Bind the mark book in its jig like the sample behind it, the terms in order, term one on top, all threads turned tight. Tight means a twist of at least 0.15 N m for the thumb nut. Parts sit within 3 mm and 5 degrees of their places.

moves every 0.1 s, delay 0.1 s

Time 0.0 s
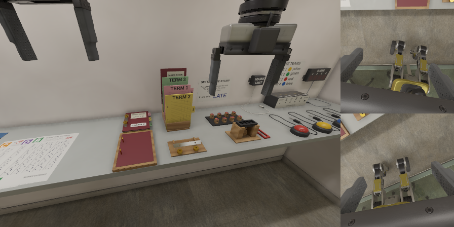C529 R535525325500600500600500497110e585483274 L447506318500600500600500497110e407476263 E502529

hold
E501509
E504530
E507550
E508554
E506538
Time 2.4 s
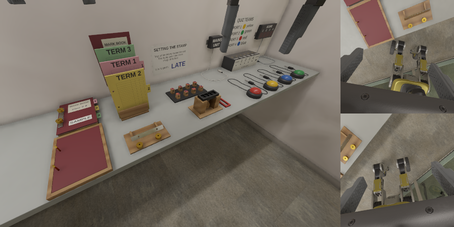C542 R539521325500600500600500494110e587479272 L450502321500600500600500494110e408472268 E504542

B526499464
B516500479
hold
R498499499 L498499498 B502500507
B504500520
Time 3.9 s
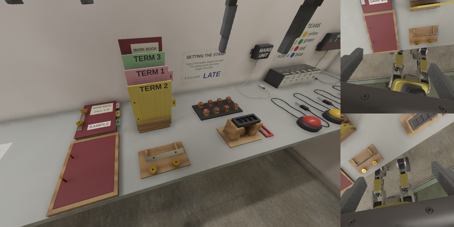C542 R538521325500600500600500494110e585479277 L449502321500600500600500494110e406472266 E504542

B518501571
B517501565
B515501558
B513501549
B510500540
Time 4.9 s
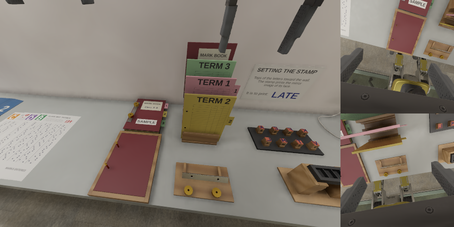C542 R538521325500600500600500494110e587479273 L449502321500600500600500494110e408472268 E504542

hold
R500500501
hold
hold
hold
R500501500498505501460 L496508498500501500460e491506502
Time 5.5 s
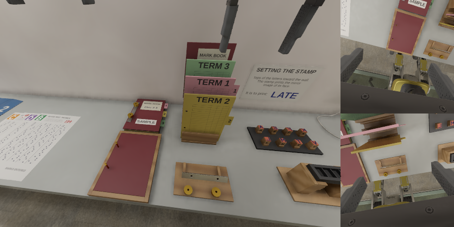C542 R539521325500600500600500494110e586479273 L450502321500600500600500494110e408472268 E504542

R500503499496512503460 L492517496500502500460e481514504
R500507499492522507460 L484532494500503500460e469524505
R501509499488532509460 L478544492500504500460e460534504
R501510500484540510462 L474552490500504500463e459539500
R500510500481545510500 L473554489500505500500e463538493
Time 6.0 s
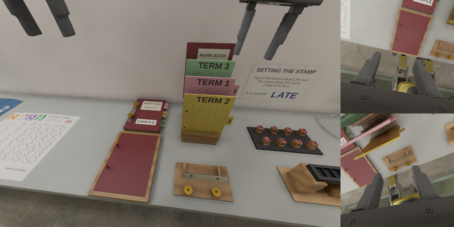C542 R539524325489599490592506462035e588481274 L443516319500600500599500489040e395482270 E504542

R501510501477547508500 L473555488500505500500e466540491
R502509502475546507500e512515506 L473555488500505500500e468545491
R502507503473545506500e515519506 L473555489499505500500
R503505504471544505500e516521506 L473554489499505500500
R504504505468543503500e516523506 L475552489500505500500
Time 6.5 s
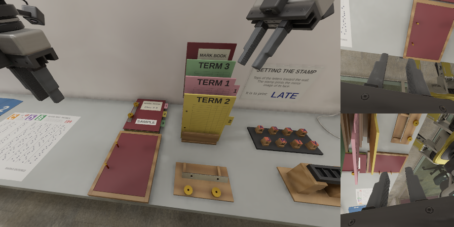C542 R539529326457586471531484406028e594488276 L428546312500600500598500480032e377505264 E504542

R505504507466541503500e515522504 L477549489500505500500
R507504508465539503500e514521502 L482536493500504500500
R509503510463538502500e514522501 L489522495
R511503511461536502500e513521501 L495510498
R512502512459534503500e512519499
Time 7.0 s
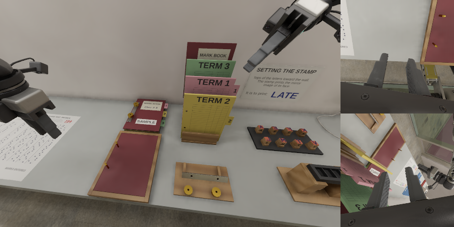C542 R543531330426559468463424446028e603502278 L417569308501600500596499473032e369524255 E504542

R513502513458532503500e512520498
R515503513457530504500e512520497
R518504514455528505500e511519496
R520505515454526506500e511520496
R523505516454524507500e510518495
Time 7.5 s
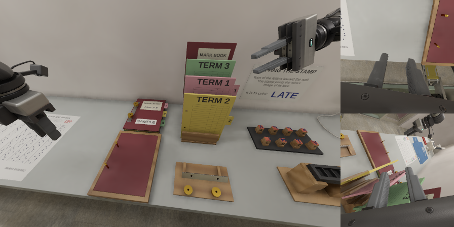C542 R551532337408532478462413532028e608511277 L417569308500600500596500473032e369524255 E504542

R523506515454522508500e509515494
R516511516456519509500e508519496
R507518518461516509500
R493526520467513509500
R481530520473510508500
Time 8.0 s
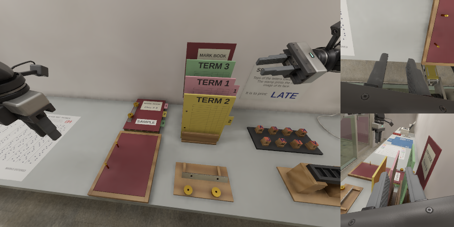C542 R560538346400508500497467594028e613521275 L417569308500600500596500473032e369524255 E504542

R481525516481507506500
R487517511488504503500
R494508505494502501500
R498503501
hold
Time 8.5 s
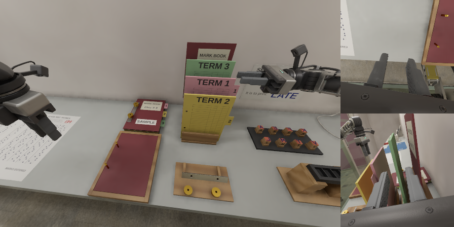C542 R553549353401500510510500599028e610526279 L417569308500600500596500473032e369524255 E504542

R500500500
R499500500
R493500500
R486502501
R480503502
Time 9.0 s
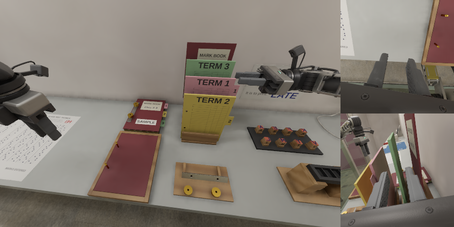C542 R551549353401500510510500599028e610526279 L417569308500600500596500473032e369524255 E504542

R477504502
R480503501
R484502501e495498507
R491501501500499501500
hold
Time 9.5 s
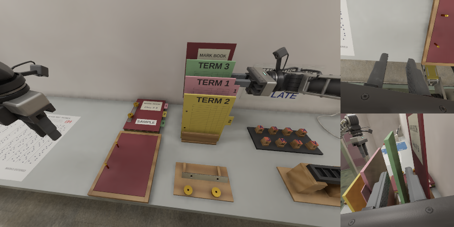C542 R540551354400500510510500600028e608526282 L417569308500600500596500473032e369524255 E504542

hold
hold
R500500500500500500472
hold
hold
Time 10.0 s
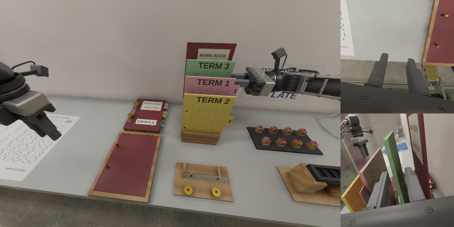C542 R540551354400500510510500600011e607526283 L417569308500600500596500473032e369524255 E504542

hold
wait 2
R500494500
R500485500
R500470500 L500500499
R500458500
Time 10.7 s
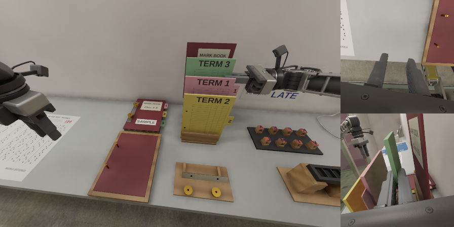C542 R540548354400500509509500600006e608525282 L417569308500600500596500473032e369524255 E504542

R500450500
R500446500e499475493
R499445499
R499445499
R500449500
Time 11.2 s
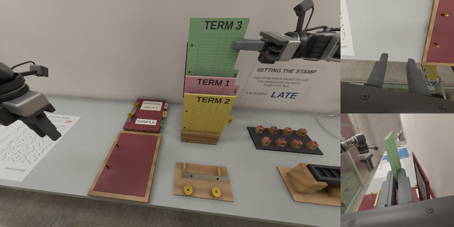C542 R540522354400500509509500600006e608513278 L417569307500600500596500473032e369524254 E504542

R500454501
R500467500
R500480500
R501491500
R500497500
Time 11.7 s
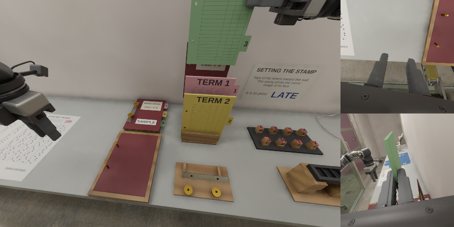C542 R540501354400500509509500600006e606506278 L417569308500600500596500473032e369524255 E504542

hold
hold
R497501493496501501500
R493501483490500501500
R487500467482500502500
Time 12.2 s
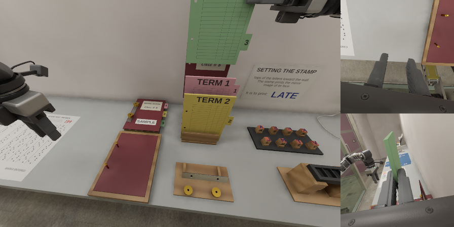C542 R539500352401500510510504599006e606506276 L417569307500600500596500473032e369524254 E504542

R481501453475500503500
R477503444469500503500
R474507442466499503500e521509464
R469516445466499504500
R466526452466500503500
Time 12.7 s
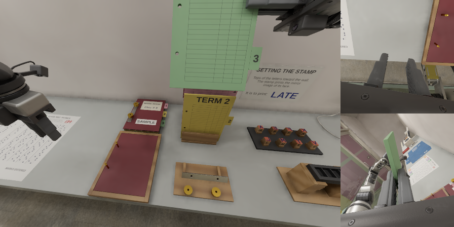C542 R527503325401500510509555583006e617506259 L417569308500600500596500473032e369524255 E504542

R463538466468500502500
R462547480472500501500
R463554494477500501500
R465557502482500500500
R466558507484501499500
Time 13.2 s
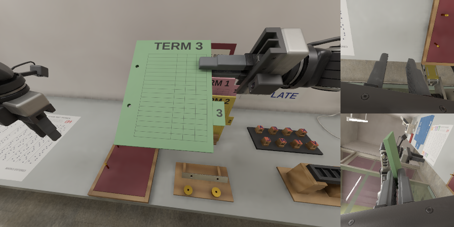C542 R507527313401503511508589544006e618511260 L417569308500600500596500473032e369524255 E504542

R466558508484501499500
R466559509485501500500
R467558509485501500500
R467558509485501500500
R467557508485500500500
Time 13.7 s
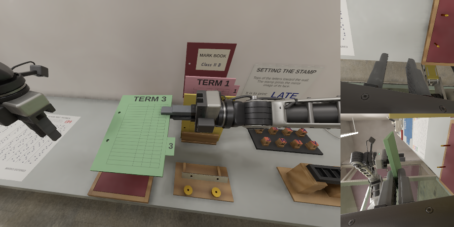C542 R489558317401508511510598516006e608527282 L417569307500600500596500473032e369524254 E504542

R471555508488500500500
R477550508491501500500
R485543507
R492535505
R496524503
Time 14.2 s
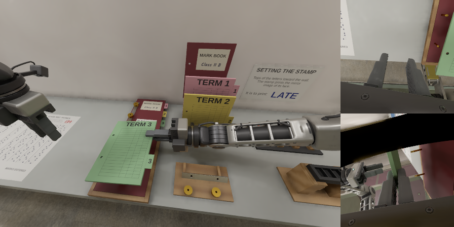C542 R477585320401511511511599499006e594547293 L417569308500600500596500473032e369524254 E504542

R499514501
R500505500499500501500
R500501500
hold
hold
hold
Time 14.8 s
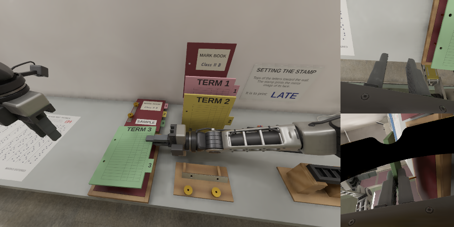C542 R476590321401510511510599499006e591551293 L417569308500600500596500473032e369524255 E504542

R500500500
R499501500
R499502499
R500504499
R500505500
R500506500
R500505500
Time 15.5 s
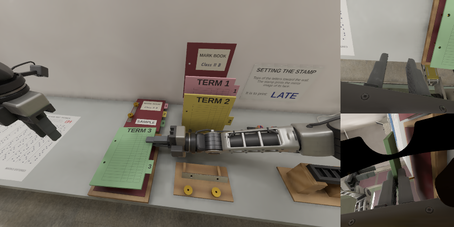C542 R476592321401510511510599499006e590553293 L417569308500600500596500473032e369524255 E504542

R500505500
R500503500500500500500
R500502501500500499500
R500501500
R500501499499500499500
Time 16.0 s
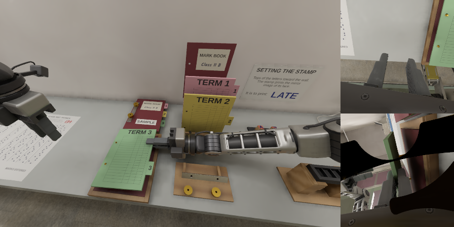C542 R476595321401511511511599499006e590553293 L417569308500600500596500473032e369524255 E504542

R500501499499500498500
R500502500500500498500
R500503500500500498500
R500503500499500497500
R499503500499500497500
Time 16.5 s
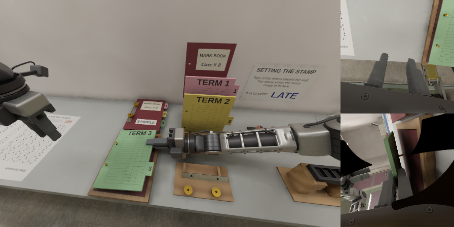C542 R476596321402516511515599498006e589552294 L417569308500600500596500473032e369524254 E504542

R499503500500500497500
hold
hold
hold
R500500500500500500524
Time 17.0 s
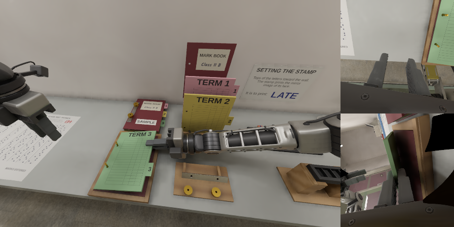C542 R476597321402519510519598498006e589551295 L417569308500600500596500473032e369524255 E504542

hold
hold
hold
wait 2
R507500499
R516499499
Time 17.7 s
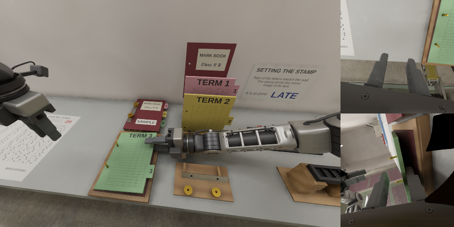C542 R476597321402519510519598498030e589551295 L417569308500600500596500473032e369524255 E504542

R525498498
R531496496501500500500e519484491
R533487494506499501500
R533475492513498502500
R535462491520497503500
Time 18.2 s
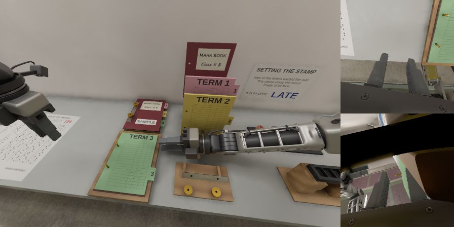C542 R489594319402518511519598502030e599544290 L417569307500600500596500473032e369524254 E504542

R538454492526496503500
R542454494529496503500
R546458496531496502500
R550462499533496501500
R553466503533497500500
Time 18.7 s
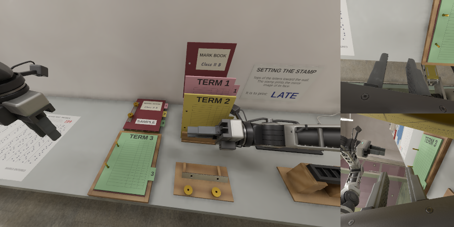C542 R512571315401508511512586549030e616532271 L417569308500600500596500473032e369524255 E504542

R555471507533498500500
R556474509534498499500
R554483513535498498500
R547494518535499498500
R531512525531499499500e495504517
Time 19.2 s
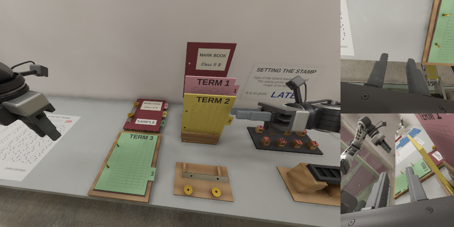C542 R541556319401502510510540591030e624530253 L417569308500600500596500473032e369524255 E504542

R516526528526499499500e491505530
R505526522517500499500
R500518513509500499500
R499509506
hold
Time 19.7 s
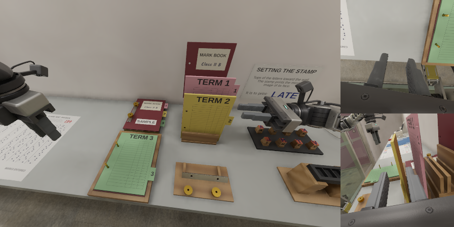C542 R550566330400500509509500600030e621533263 L417569307500600500596500473032e369524255 E504542

hold
hold
R493500501
R486501501
R480502501
